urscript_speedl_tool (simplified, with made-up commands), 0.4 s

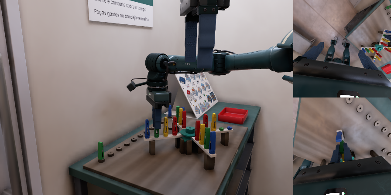R 32 270 744, -1 100 0, -24 0 97, 11. L 84 25 397, 0 100 0, 1 0 100, 110. Base. Camera 387, 0 23 97, 100 1 0

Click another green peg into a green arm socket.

right: speedl(in_tool([0.000, -0.002, -0.026, 0.00, -0.01, 0.00]), a=5)
right: rq_move(190)
left: speedl(in_tool([0.000, 0.000, 0.000, 0.00, 0.00, 0.00]), a=5)
left: rq_move(0)
set_base([0.000, 0.000, 0.000])
